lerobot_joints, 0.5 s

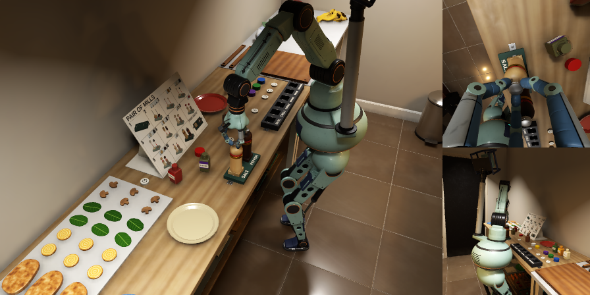R joints -44 29 92 -5 54 113, 378 367 170, 0 1 -100, 40 -92 -1, 21, tips 0 -18 146, 15 8 146, -17 9 146. Torso joints 294. Base. Camera 377 1540 1088, 4 -78 -63, -100 -4 -1
{"j1.pos": -43.8, "j2.pos": 28.6, "j3.pos": 92.5, "j4.pos": -5.2, "j5.pos": 54.1, "j6.pos": 113.4, "grip.pos": 14, "thumb_x.pos": 0.0, "thumb_y.pos": -18.5, "thumb_z.pos": 146.2, "index_x.pos": 15.1, "index_y.pos": 7.9, "index_z.pos": 146.1, "middle_x.pos": -17.0, "middle_y.pos": 9.1, "middle_z.pos": 145.8, "t1.pos": 294.3, "forward.pos": 0.0, "left.pos": 0.0, "turn_left.pos": 0.0}

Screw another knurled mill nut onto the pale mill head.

{"j1.pos": -43.8, "j2.pos": 28.5, "j3.pos": 92.9, "j4.pos": -5.3, "j5.pos": 53.6, "j6.pos": 168.3, "grip.pos": 4, "thumb_x.pos": 0.0, "thumb_y.pos": -7.9, "thumb_z.pos": 141.7, "index_x.pos": 4.2, "index_y.pos": -0.4, "index_z.pos": 140.0, "middle_x.pos": -6.7, "middle_y.pos": -0.5, "middle_z.pos": 139.8, "t1.pos": 294.2, "forward.pos": 0.1, "left.pos": 0.2, "turn_left.pos": 0.0}
